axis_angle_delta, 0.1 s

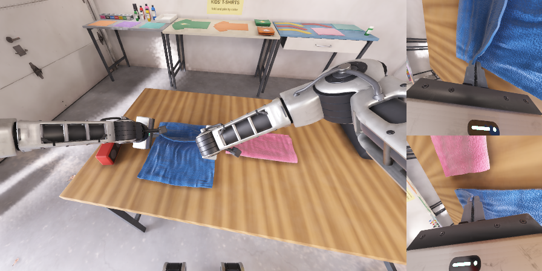R 510 -40 47, 65 -12 -75, -73 13 -67, 3. L 554 201 46, 65 -12 -75, -74 13 -66, 3. Base. Head 0 48. Camera 119 0 518, 67 0 -74, 0 -100 0

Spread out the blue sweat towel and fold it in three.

right position: -0.5 0.1 -0.8; rotation: -0.21 -0.97 0.13 0.1; gripper: 0.0
left position: -0.5 0.1 -0.9; rotation: 0.06 -0.71 -0.70 0.6; gripper: 0.1
base: 0.0 0.0 0.0
